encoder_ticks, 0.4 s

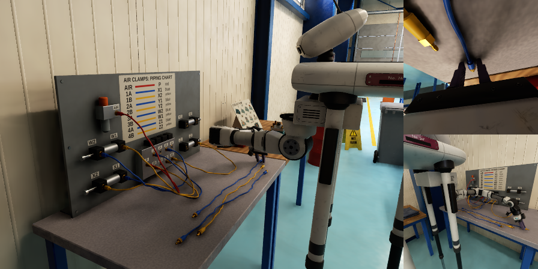R joints 6 86 99 100 -76 -54 -18, 523 -533 875, -2 -49 -87, 100 -3 0, 26. Torso joints 671. Base. Camera 63 1070 1443, 46 -85 -24, -88 -48 1
2117,3029,3170,3182,1181,1433,1847,26,671,0,0,2048

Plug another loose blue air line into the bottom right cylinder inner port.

2117,3029,3170,3181,1181,1434,1847,0,671,0,0,2048
